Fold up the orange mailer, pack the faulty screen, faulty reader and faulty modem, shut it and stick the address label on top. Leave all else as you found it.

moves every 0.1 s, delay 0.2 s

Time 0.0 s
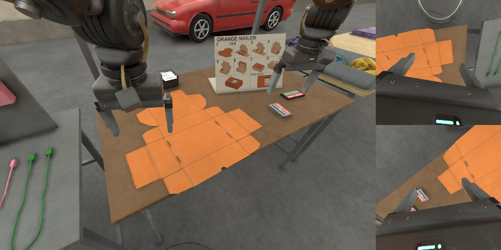C545 R581569360500600500400500491110e605495303 L473564311500600500400500491110e423469272

hold
R500498500 L500498500
R500492500e500492500 L500492500e500492500
R500484500e500484500 L500484500e500484500
R500476500e500478500 L500477499e500478499
R500472499e498476499 L500473499e499477497
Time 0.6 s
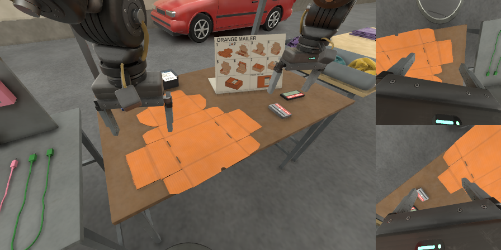C545 R581569360500600500400500491110e605494302 L474564311500600500400500491110e423469272

R500474500e498476499 L500474500e499477498
R500478500e500478500 L500477500e500478500
R500479500e500478500 L500478500e500478500
R500479500e500479500 L500479500e500478500
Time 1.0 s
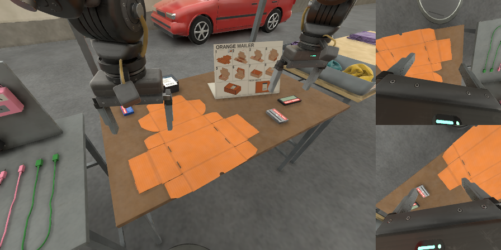C544 R581567361500600500400500491110e605494302 L474562311500600500400500491110e423469271

R500478499e500479500 L500479500e500479500
R500479499e501479500 L500480500e500479501
R500478500e500478500 L500479500e500478501
R500481500e501479501 L500481500e500478502
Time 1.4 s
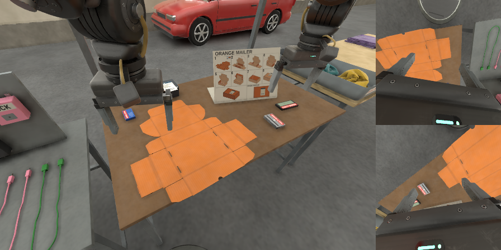C545 R581567360500600500400500491110e605494302 L474562311500600500400500491110e423469271

R500487500e502483502 L500486500e500481503
hold
hold
hold
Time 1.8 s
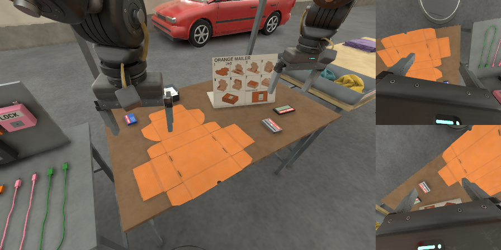C544 R582569360500600500400500491110e605495303 L474564311500600500400500491110e423470272

hold
hold
hold
B500500496
B500500489
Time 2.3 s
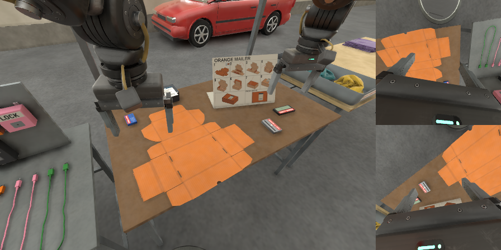C545 R582569360500600500400500491110e605495303 L474564311500600500400500491110e423469272

B500500479
B500500471
R502499499 B500500464
B500500457
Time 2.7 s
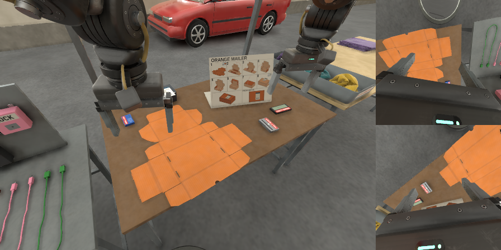C545 R582569360500600500400500491110e606495303 L474564311500600500400500491110e424469272

B500500451
R500500499 B500500443
L501500500 B500500437
B500500432
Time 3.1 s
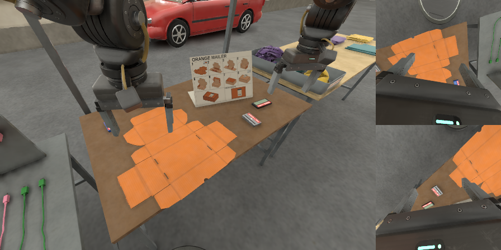C545 R582569360500600500400500491110e608494300 L474564311500600500400500491110e425469274

B500500427
R501500499 B500500422
B500500419
B500500416
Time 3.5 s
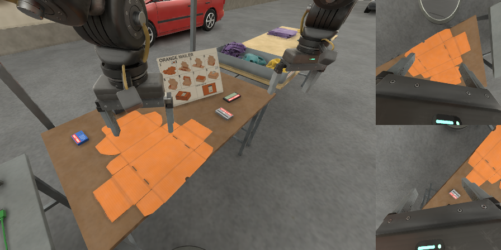C545 R582569360500600500400500491110e608495299 L474564311500600500400500491110e425469274

B500500414
B500500412
B500500412
R500499500 B500500411
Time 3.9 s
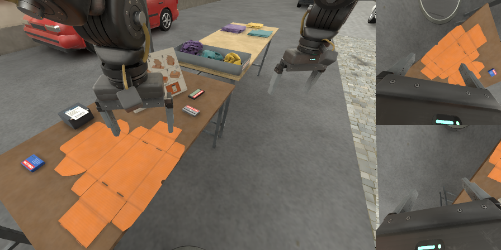C545 R582569360500600500400500491110e606495302 L474564311500600500400500491110e424469272

L500499499 B500500411
R500499499 B500500413
B500500415
B500500418
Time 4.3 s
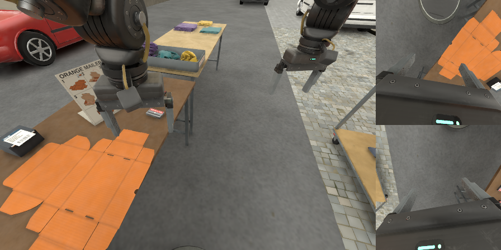C545 R582569360500600500400500491110e608495299 L474564311500600500400500491110e425469274

B500500422
B500500426
R499500500 B500500432
B500500438
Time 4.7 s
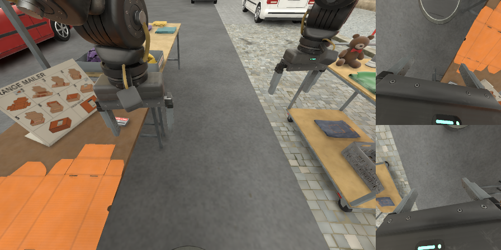C545 R582569360500600500400500491110e608495299 L474564311500600500400500491110e425469274

B500500443
R499499500 L499500500 B500500450
B500500457
B500500465
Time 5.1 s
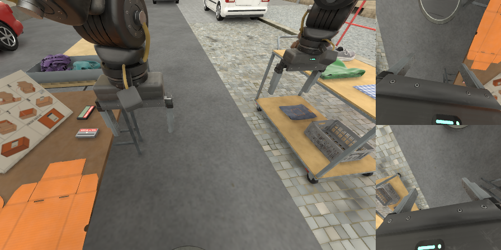C545 R582569360500600500400500491110e607495300 L474564311500600500400500491110e425469274

R498500500 B500500472
B500500479
L499500499 B500500488
R499499501 L498500499 B501500496
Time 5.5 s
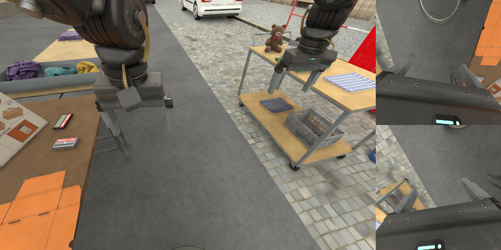C545 R582569360500600500400500491110e606495302 L474564311500600500400500491110e424469273

B507500500
B518500501
R499501502 B531500501
B542500501
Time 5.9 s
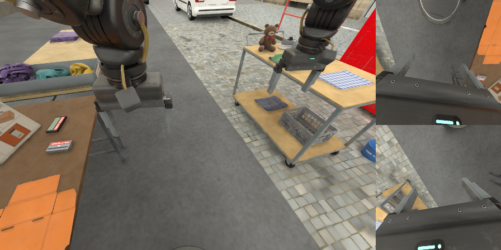C544 R581569361500600500400500491110e605495305 L473564311500600500400500491110e423469274

B551500501
B559500500
B564500500
B568500500
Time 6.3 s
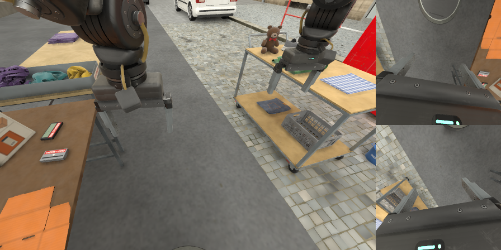C545 R581569360500600500400500491110e605495306 L473564311500600500400500491110e423469275

B570500501
B569500501
B567500501
B562500500
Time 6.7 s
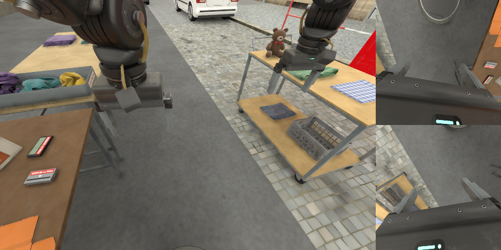C545 R581569360500600500400500491110e605495306 L473564311500600500400500491110e423469275

B555500500
B547500500
B536500501
B525500500
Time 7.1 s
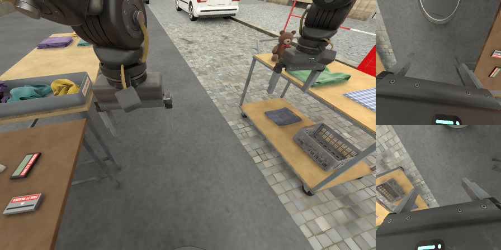C545 R581569360500600500400500491110e605494304 L473564311500600500400500491110e423469274

B513500500
B504500502
B500500506
B499500512
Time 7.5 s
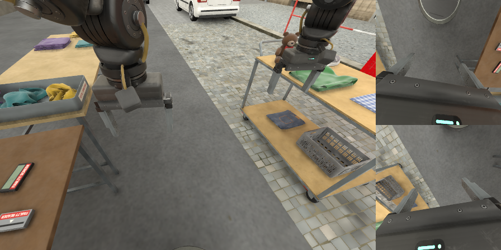C545 R581569360500600499400500491110e605494302 L473564310500600499400500491110e423469271

B500500519
B500500526
B500500532
R498500500 L499500500 B500500538
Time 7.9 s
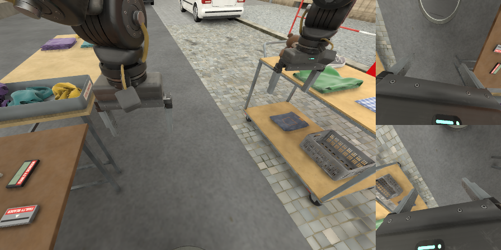C544 R581569360500600500400500491110e605495303 L473564311500600500400500491110e423469272

B500500544
B500500550
L499500500 B500500555
R499500501 B500500559
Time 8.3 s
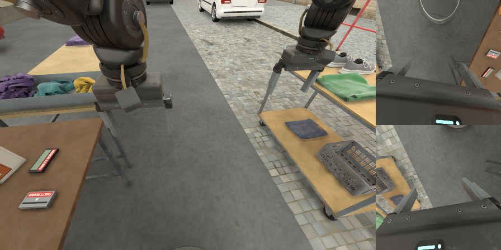C544 R581569361500600500400500491110e603495305 L473564311500600500400500491110e422469271

B500500564
B500500569
R499499499 B500500574
B500500576
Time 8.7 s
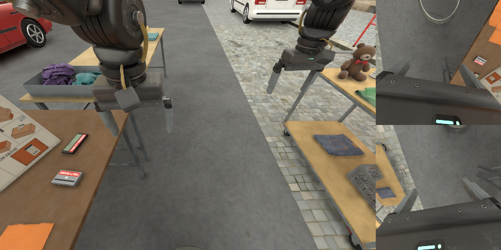C545 R581569361500600500400500491110e605495303 L473564311500600500400500491110e423469272

L499500500 B500500580
B500500582
B500500587
B500500588
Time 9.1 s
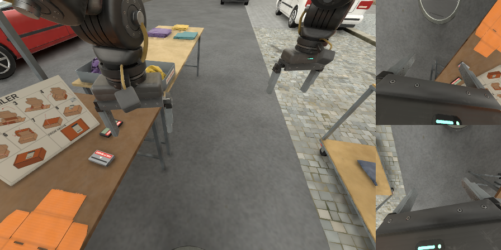C545 R581569361500600500400500491110e602495306 L473564311500600500400500491110e421469269

R499499500 B500500590
B500500590
B500500590
B500500591
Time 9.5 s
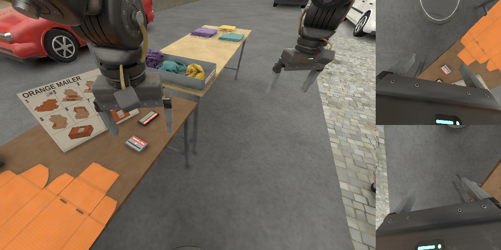C545 R581569361500600500400500491110e605495303 L473564311500600500400500491110e423469272

B500500590
B500500591
B500500589
B500500587
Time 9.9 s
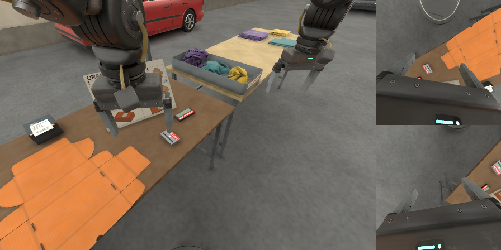C545 R581569361500600500400500491110e602494306 L473564311500600500400500491110e421469269

B500500585
R500500499 B500500581
B500500578
B500500576
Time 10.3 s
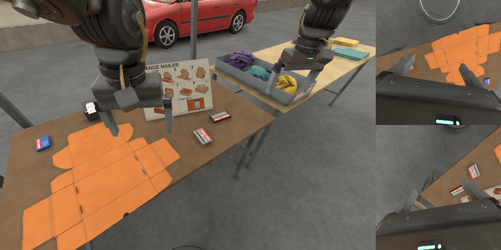C545 R581569361500600500400500491110e602494306 L473564311500600500400500491110e422469270

B500500572
B500500567
B500500562
R501500499 B500500557
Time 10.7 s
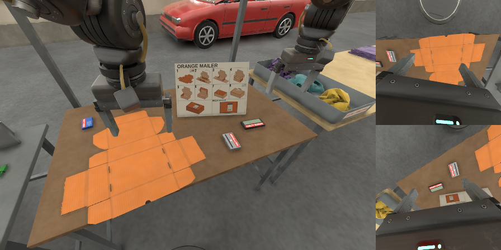C545 R581569361500600500400500491110e605495303 L473564311500600500400500491110e423469272

B500500551
B500500547
R501499500 B500500541
B500500535
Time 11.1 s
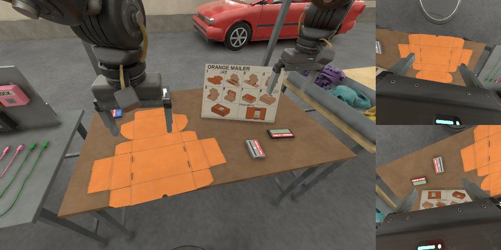C545 R581569361500600500400500491110e605495303 L473564311500600500400500491110e423469272

R501500499 L501500500 B500500528
B500500523
B500500516
R501500500 B500500510
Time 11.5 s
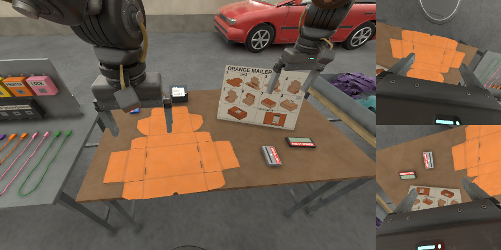C545 R581569360500600500400500491110e605495303 L473564311500600500400500491110e423469272

hold
hold
hold
R492509492500482500460 L492509500500482500460e486509514
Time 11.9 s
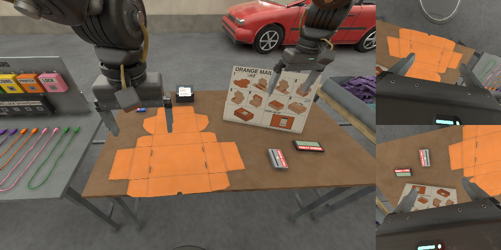C545 R581569360500600500400500491110e605495303 L473564311500600500400500491110e423469272

R484517484500464500460 L483519501500464500460
R479522481500454500460 L477525502500455500460
R478521481500454500460 L477524501500454500460
R480522480500454500460e503502499 L478524500500454500460
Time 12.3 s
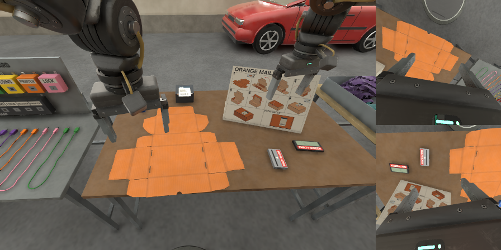C544 R578573357500600500405500468099e606495302 L470568311500600500405500467102e418472277

R481522479500455500460e505508503 L479524500500454500460
R481524479500454500460 L479526501500453500460
R481526481499454500460e505516510 L479528502500454500460e487513512
R481528481499454500500e504517512 L480531502501454500470
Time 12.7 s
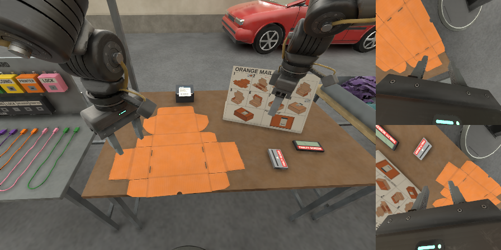C544 R569583348501600500452501412034e609498303 L460579311500600500452500412037e409479284

R481530481500454501500e500516512 L480533501500454500500e484522519
R481533480500454501500 L480535500500454500500e478531524
R481536479500455500500e496522518 L479539501500454500500e476538526
R481539479500455500500e494527521 L478542502500454500500e478541525
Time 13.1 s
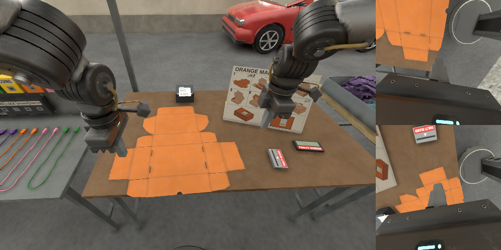C545 R561595340500600500516500401000e609504308 L452592312500600500515500401000e402488291

R482542479500454500500 L479545502500453500500e480543524
R483542480500454500500 L481546502500454501500e480547523
R484543479499454500500 L482547501500454501500e481550521
R484542481499454500500 L483545501501454500500e480552516
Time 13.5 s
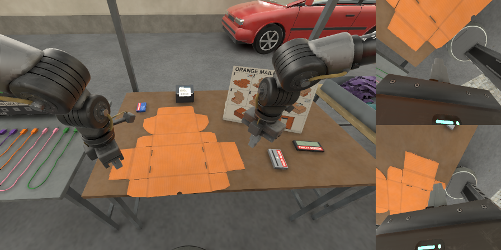C545 R554611332500600500572500431000e605515317 L444610312500600500573499431000e394506301

R486542484500456500500 L485544502501456500500e483547512
R489542488500466501500 L488544503501466500500e485547510
R492543492500477501500e491542516 L491545503500477500500e489549509
R495545498500484500500e496549513 L495546504500485500500e495547510
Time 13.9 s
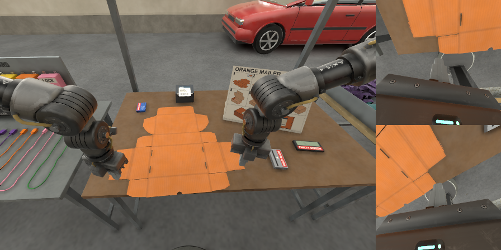C545 R548629325501600500599499487000e597526325 L437628313500600500599500487000e387526307

R498544502500489500500 L498543505500489500500
R500529503500494500500 L500528504
L500510501501498500500
hold
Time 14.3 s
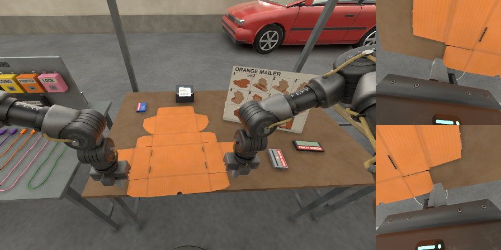C545 R546645324500600499600500507000e595541329 L435645315500600500600500507000e385540310

hold
R500500500
hold
L501500501
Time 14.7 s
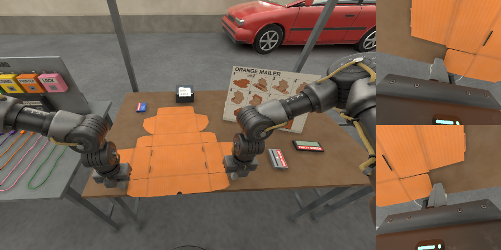C544 R546647324500600500600500509000e595543330 L435648315500600500600500509000e385543311

R500500500 L501499501
hold
hold
hold
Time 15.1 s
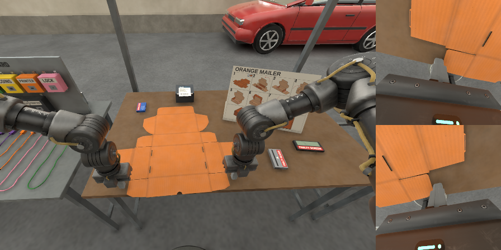C545 R546648324500600500600500509000e595543330 L435648315500600500600500509000e386543310

R498509501 L501509500
R496516501 L502517500
R496515501 L502516500499500500500
R496508501 L502509501
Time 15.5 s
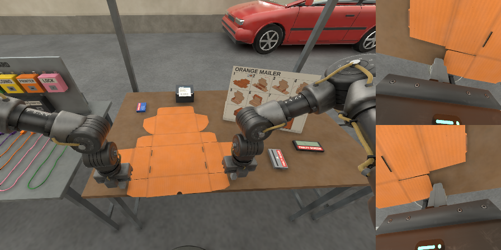C544 R545651325500600500600500509000e594546331 L435651316500600500600500509000e386545311

R496503500 L504503500
R494501499 L506502500
R494499499500499501500 L506499500
R496496500 L504496501
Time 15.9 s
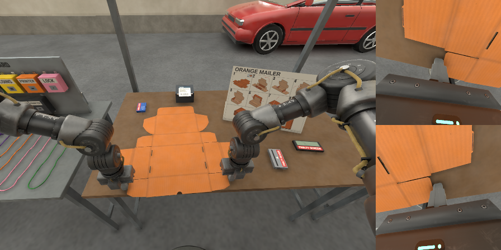C544 R544653325501600500600499509000e592548332 L436653316500600500600500509000e388547312

R496490500 L505490501
R496484499 L506484500
R493480499 L508481500
R491480499 L509481500
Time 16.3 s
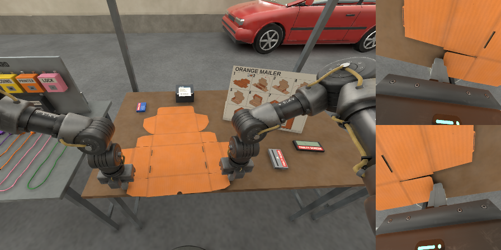C545 R543649324501600500600499509000e592545331 L437649316499600500600501509000e388544312

R492487500 L508487501
R494495500
L504499501
hold
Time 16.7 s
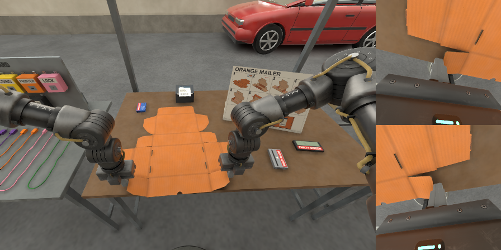C544 R542644325501600500600499509000e591541331 L439644316499600499600501509000e389541312

R498502500 L502501500
R503509501 L497509500
R508516501e510512498 L492517499
R508520501e507513499 L493520499e493515498
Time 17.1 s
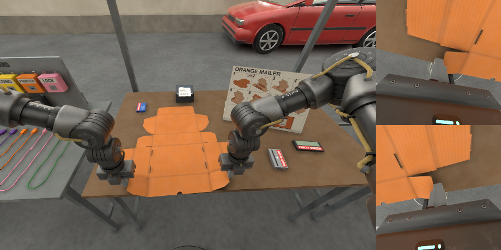C544 R542645325501600500600499510000e592542331 L438645316499600500600501509000e388541312

R504518501 L496517500e500510501
R499510500 L502510500e504505503
R495502499 L505502500e506503503
R494492499 L506492500
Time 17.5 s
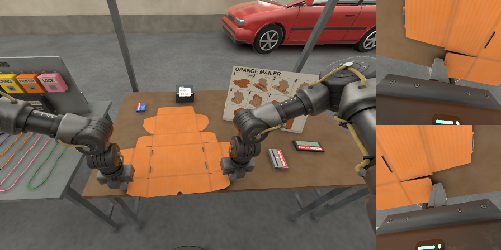C545 R544652325500600500600500510000e593546331 L436652316500600499600500509000e387546312

R493485499 L507485501
R490481499 L510481501
R487480498 L513480501
R482480498 L518480502
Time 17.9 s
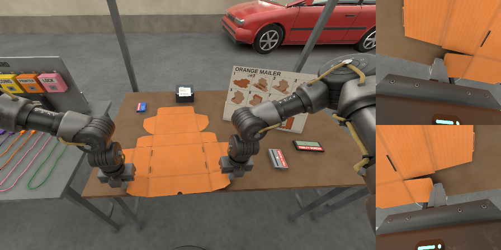C545 R542647325501600500600499509000e591543331 L438647316499600499600501509000e389543313

R478482498 L522482502
R472486497 L528486503
R468491497 L533491503
R467496497499500503500 L534496503500500497500
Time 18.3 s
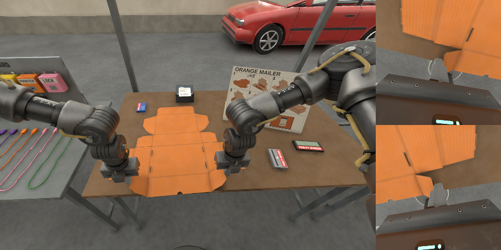C544 R536640325501600500600499509000e587538332 L444640317499600500600501509000e393538314

R467497497499500506500 L532497503501500494500e517499506
R470502496499500510500 L530502502501500490500
R472506497499500514500 L527506502501500486500
R476512498499500515500e519522500 L524512502501500484500
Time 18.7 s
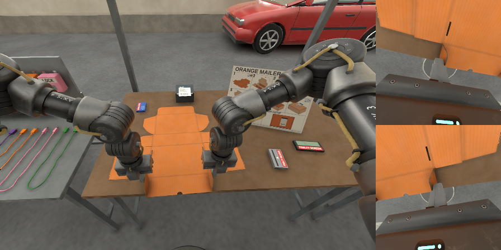C545 R521639323493600499599507509000e578539334 L459639318507600500599493508000e402538317

R479516499499500514500e516526499 L521516503502500485500
R483518498499500509500e507524500 L518518502
R486518498e496521502 L514518501
R491516499e492515502 L510516500500500499500
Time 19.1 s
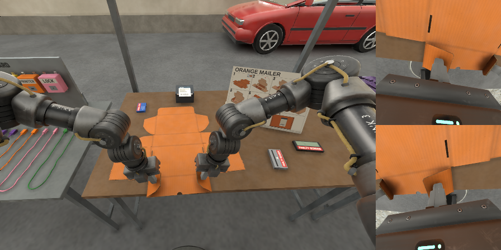C545 R513644322475597498596525509000e583548334 L468644318525597502596475508000e397547316

R495514500e494511502 L505514500
R498510499e498509501 L501510499
R501499500e498497501 L498499500500500501500
R510479501501500494500 L489480500500500506500
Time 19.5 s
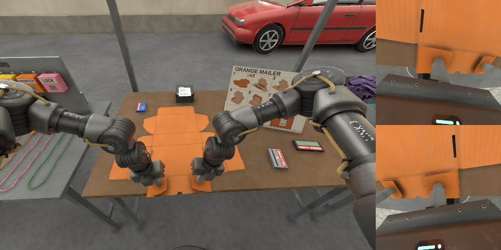C545 R510650322475597497596525509000e580554334 L471650318526597502596474508000e399553317

R523460504501500488500 L477460500499500512500
R535454509502500484500 L463453503499500516500
R544463516502500484500 L454463507499500517500
R543479531501500488500 L453480523499500513500e491471491
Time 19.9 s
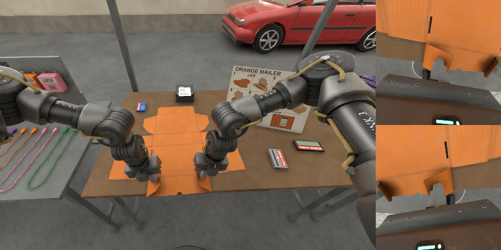C545 R518638323488599499599512509000e579539333 L462638319513599501599487508000e400539317

R537494545500500493500 L456494538499500508500e488488492
R530505555500500496500 L461504549e487499494
R524509558 L466509553e492507498
R520510558 L469511554500500500500e499511502
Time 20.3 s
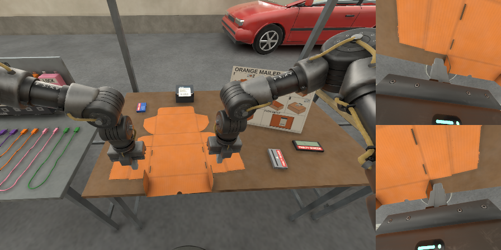C545 R533633339499600500600501509000e585533331 L445633332500600500600500508000e395532313

R518512558 L472512553e505513505
R513517558 L477517554e516516510
R507522558 L483522555e524526514
R501528557e466533510 L489528556e531537516
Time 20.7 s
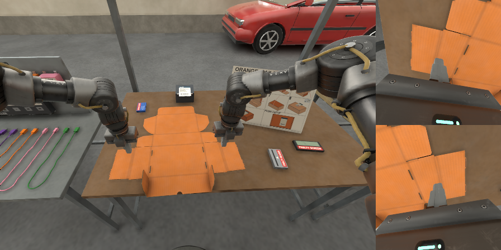C544 R540637360500600500600500509000e585536332 L434638351500600499600500508000e396535315

R497529552e459538508 L493530551
R496520532 L497520532
R498507512 L501506512
hold
